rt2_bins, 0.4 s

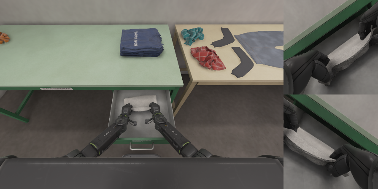R 493 -68 636, 38 17 -91, 92 1 38, 9, tips 15 34 101, 17 56 105, 3 56 104, -10 55 102, -23 55 92. L 482 79 637, 38 -18 -91, -92 0 -38, 10, tips 15 -33 101, 17 -54 105, 3 -56 104, -11 -55 103, -23 -55 92. Base. Head 0 57. Camera 121 0 1412, 54 0 -84, 0 -100 0

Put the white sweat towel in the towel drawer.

0 129 128 128 128 127 128 221 127 120 131 128 132 130 128 128 128 128 127 128 128 127 128 129 128 128 128 127 128 208 127 133 130 128 126 129 128 127 129 128 129 128 128 129 128 128 128 128 128 128
